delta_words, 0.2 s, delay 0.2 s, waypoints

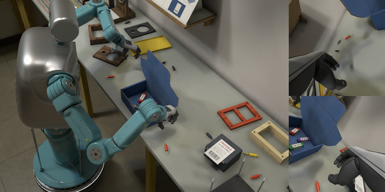R 91 1038 853, 4 100 4, 73 -6 68, 35, tips 16 22 124, 21 72 125, 4 71 125. L -86 1109 1416, -5 98 20, -98 -1 -20, 45, tips 15 -17 125, 21 -76 125, 4 -76 125. Base. Camera 1969, 0 71 70, 100 1 0

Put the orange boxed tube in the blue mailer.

R right 0 tipaway 0 close 1t500499500i500500500m500500500 L right 7 down 9 away 100 ccw 13 open 1t500501500i500500500m500501500 B500500500
